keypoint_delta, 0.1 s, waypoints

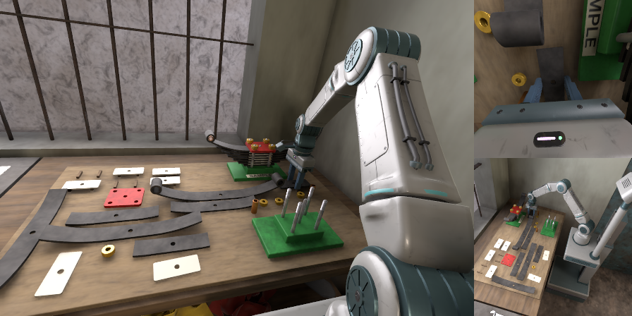R 264 430 725, 0 100 0, -29 0 96, 44. Base. Camera 462, 5 44 90, 99 -11 0

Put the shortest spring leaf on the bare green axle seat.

R500457497496501513503500491 B500500500
